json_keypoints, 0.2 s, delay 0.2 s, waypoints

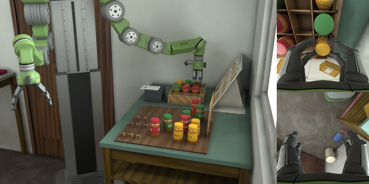R 461 -259 1021, 0 0 -100, 0 100 0, 126, tips 18 -74 147, 18 74 147, -18 74 147, -18 -74 147. L 60 750 885, 0 0 -100, -84 55 0, 32, tips 19 25 146, 18 -24 146, -18 -24 145, -18 24 146. Base. Camera 1774 -181 1502, -90 28 -33, 30 95 -2
{"right": {"points": [461.5, -259.2, 1141.4, 461.4, -332.4, 1021.5, 461.5, -186.3, 1021.3], "thumb": [18.4, -73.8, 146.7], "index": [18.4, 73.7, 146.7], "middle": [-18.4, 73.7, 146.7], "ring": [-18.4, -73.7, 146.7]}, "left": {"points": [60.2, 750.4, 1004.7, 38.1, 764.5, 884.7, 82.0, 735.7, 884.7], "thumb": [18.9, 24.5, 145.5], "index": [18.4, -24.0, 145.7], "middle": [-18.4, -23.9, 145.4], "ring": [-18.4, 24.1, 145.6]}, "base": [0.0, 0.0, 0.000]}

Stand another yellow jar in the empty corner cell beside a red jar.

{"right": {"points": [461.9, -259.7, 1141.2, 462.0, -332.7, 1021.2, 462.1, -186.6, 1021.2]}, "left": {"points": [60.8, 750.7, 1021.9, 35.0, 766.9, 901.9, 85.5, 733.6, 901.8], "thumb": [18.9, 27.6, 145.9], "index": [18.4, -28.4, 146.0], "middle": [-18.4, -27.9, 145.8], "ring": [-18.4, 28.6, 146.0]}, "base": [-0.3, 0.1, 0.000]}
